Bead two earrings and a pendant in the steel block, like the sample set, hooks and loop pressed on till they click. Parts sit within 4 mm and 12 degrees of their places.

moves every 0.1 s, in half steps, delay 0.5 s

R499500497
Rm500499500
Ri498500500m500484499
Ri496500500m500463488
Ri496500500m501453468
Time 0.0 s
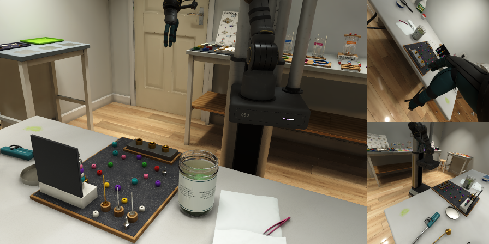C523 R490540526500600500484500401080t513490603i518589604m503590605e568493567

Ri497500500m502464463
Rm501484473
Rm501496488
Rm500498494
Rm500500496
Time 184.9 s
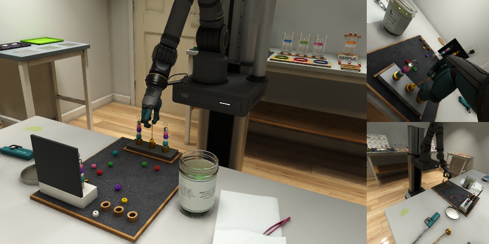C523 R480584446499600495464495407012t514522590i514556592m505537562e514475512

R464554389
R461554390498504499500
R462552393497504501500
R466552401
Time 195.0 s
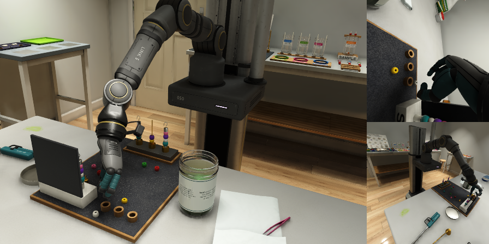C523 R461600380466592481540495408011t515522590i514556591m506536562e492518472

R494512498
R489526496
R486536492
R486536492t500503500i500498500
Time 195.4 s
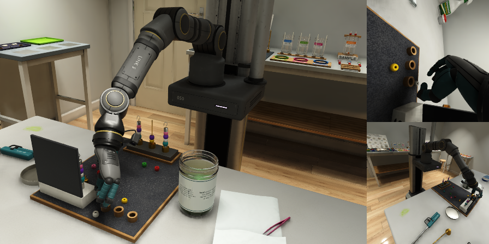C523 R460602378465591479542495409011t515522590i514556591m506536562e492519472

R487530495t500505500i500495500
R489524496
R493516497i501495500
Rt500502500
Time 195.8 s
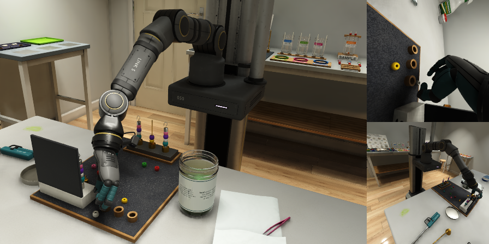C523 R459605378465591479542495409011t515522590i514556591m506536562e491524471

hold
R499502502t500497500
Rt500499499i500498499m500500499
R499498502m500500497
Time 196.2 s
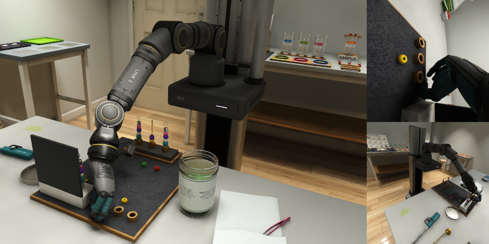C523 R457610377465591479542495409005t515526590i515552591m506536562e491530470

R500482504500504500500
R502460511500508500500m500500497
R509442538500516500500t500501500i500499500m500500498
R518434569500520500500m500500498
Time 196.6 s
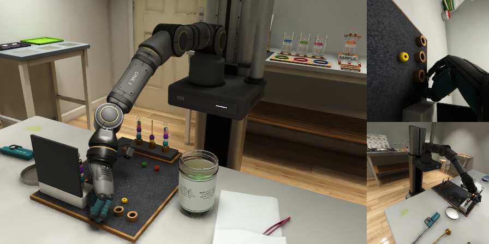C523 R457610376465591478542495409004t514526590i515550591m506536562e491530470

R526430594501524498500i500498500
R532430605501524498500t500502500
R533430607503524499500e462402603
R533430607502522501500i500498499e480412602
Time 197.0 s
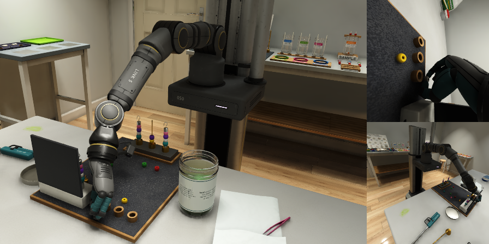C523 R457606378464591479539495408004t514526589i515549591m506537559e491522472

R532430605502524501500i501497499
R532432605500524500500
R529434601500524500500t500503499
R527438596501522498500
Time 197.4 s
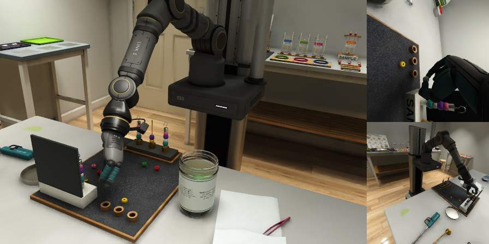C523 R461594393462591484525494403003t514526590i515548591m506536557e484502487

R521452579503518499500
R514466557503514499500
R507482531
hold
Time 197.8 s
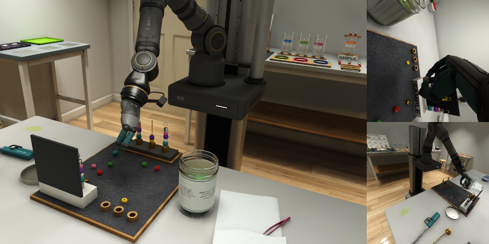C523 R467582412460591490511494401003t514527590i516548592m506536557e487487503

hold
hold
R498500499500502500500 B499500500
B492500500
